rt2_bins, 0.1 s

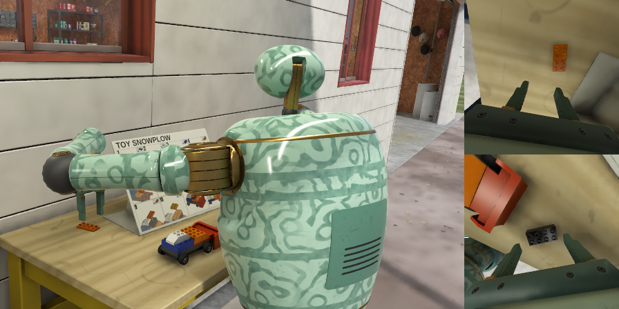R 381 -63 47, 1 -1 -100, 91 -40 1, 84. L 569 318 74, -5 -1 -100, 31 -95 0, 52. Base. Camera -621 733 590, 77 -59 -25, -59 -80 8

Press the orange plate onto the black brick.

0 128 128 128 128 128 128 61 140 126 122 129 126 143 135 128 128 128
